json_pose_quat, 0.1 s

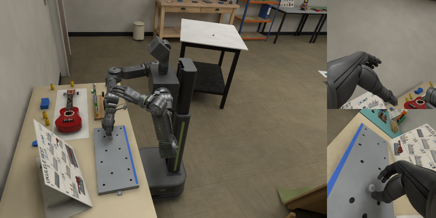R 384 278 900, 0 1 -100, 26 96 1, 32, tips 14 17 105, 19 62 105, 5 61 105, -9 34 51, -18 34 46. L 312 383 1233, 56 -64 -53, -66 4 -75, 81, tips 13 10 103, 18 -89 104, 3 -90 105, -11 -90 102, -24 -88 86. Base. Camera 307 1341 1844, -17 -79 -58, -99 14 9
{"right": {"position": [0.384, 0.278, 0.900], "rotation": [0.002, -0.133, -0.991, -0.004], "gripper": 0.032, "thumb": [0.014, 0.017, 0.105], "index": [0.019, 0.062, 0.105], "middle": [0.005, 0.061, 0.105], "ring": [-0.009, 0.034, 0.051], "little": [-0.018, 0.034, 0.046]}, "left": {"position": [0.312, 0.383, 1.233], "rotation": [0.055, -0.500, 0.718, -0.481], "gripper": 0.081, "thumb": [0.013, 0.010, 0.103], "index": [0.018, -0.089, 0.104], "middle": [0.003, -0.090, 0.105], "ring": [-0.011, -0.090, 0.102], "little": [-0.024, -0.088, 0.086]}, "base": [0.000, 0.000, 0.000]}

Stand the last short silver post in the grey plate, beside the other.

{"right": {"position": [0.387, 0.264, 0.921], "rotation": [0.002, -0.137, -0.991, -0.003], "gripper": 0.033, "middle": [0.005, 0.062, 0.105], "ring": [-0.009, 0.034, 0.053], "little": [-0.019, 0.034, 0.048]}, "left": {"position": [0.312, 0.382, 1.233], "rotation": [0.055, -0.500, 0.719, -0.480]}}
